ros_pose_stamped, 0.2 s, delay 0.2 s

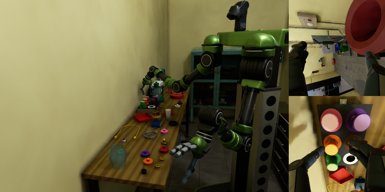R 430 -801 149, 2 2 -100, -93 37 -1, 54, tips 0 -36 145, 12 35 147, -12 35 147. L 586 510 231, 81 47 -33, -29 -17 -94, 126, tips 0 75 145, 12 -74 147, -12 -74 147. Base. Camera 815 1122 690, -17 -94 -28, -98 19 -5
right_pose: {position: {x: 0.4305, y: -0.8007, z: 0.1488}, orientation: {x: -0.562, y: 0.827, z: 0.004, w: 0.013}}
right_gripper: {position: 0.0544}
right_thumb: {thumb_x: 0.0000, thumb_y: -0.0363, thumb_z: 0.1453}
right_index: {index_x: 0.0115, index_y: 0.0352, index_z: 0.1466}
right_middle: {middle_x: -0.0115, middle_y: 0.0352, middle_z: 0.1467}
left_pose: {position: {x: 0.5858, y: 0.5103, z: 0.2311}, orientation: {x: -0.707, y: 0.408, z: -0.287, w: 0.501}}
left_gripper: {position: 0.1261}
left_thumb: {thumb_x: 0.0000, thumb_y: 0.0752, thumb_z: 0.1454}
left_index: {index_x: 0.0115, index_y: -0.0741, index_z: 0.1465}
left_middle: {middle_x: -0.0115, middle_y: -0.0741, middle_z: 0.1465}
base: {forward: 0.0000, left: 0.0000, turn_left: 0.000}

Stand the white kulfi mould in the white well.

right_pose: {position: {x: 0.4094, y: -0.6851, z: 0.1528}, orientation: {x: -0.605, y: 0.796, z: 0.010, w: 0.014}}
right_gripper: {position: 0.0546}
right_thumb: {thumb_x: 0.0000, thumb_y: -0.0366, thumb_z: 0.1453}
right_index: {index_x: 0.0115, index_y: 0.0355, index_z: 0.1466}
right_middle: {middle_x: -0.0115, middle_y: 0.0350, middle_z: 0.1468}
left_pose: {position: {x: 0.5857, y: 0.5102, z: 0.2313}, orientation: {x: -0.708, y: 0.408, z: -0.288, w: 0.500}}
base: {forward: -0.0001, left: -0.0001, turn_left: 0.000}
